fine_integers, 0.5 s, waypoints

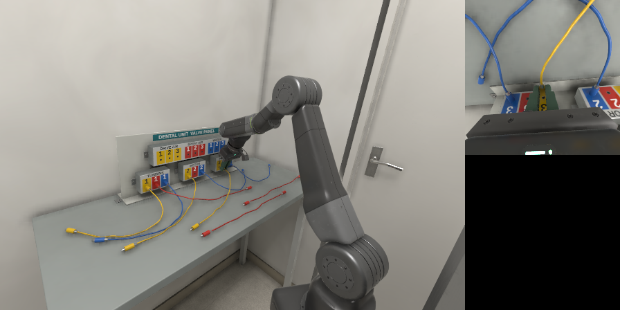R 693 189 910, 36 22 -91, -54 84 0, 11. Base. Camera -253 387 1298, 92 -23 -31, -22 -97 8
69263,18875,91023,-7598,26110,1646,1147,0,0,0

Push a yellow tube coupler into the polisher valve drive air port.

71018,19992,91146,-7530,25839,1717,35,-36,-20,-6
